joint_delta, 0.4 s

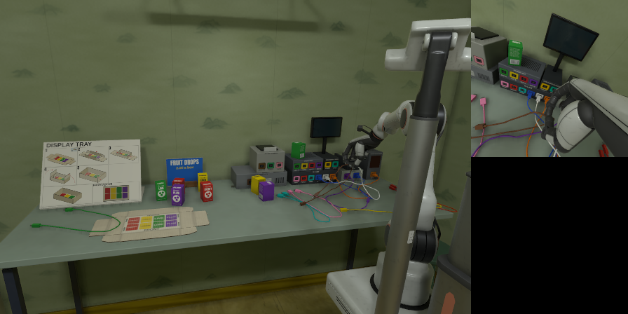R joints 29 9 96 19 54 -48, 646 -177 959, 5 24 -97, 99 -14 1, 0, tips 26 58 154, 32 73 156, 9 64 88, -14 61 79, -31 59 72. Torso joints 344. Base. Camera -563 670 1391, 94 -21 -27, -21 -98 1

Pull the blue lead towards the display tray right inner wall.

R526460452393539667500t500514493i498487492m500500500r500499500l501500500 B500500500
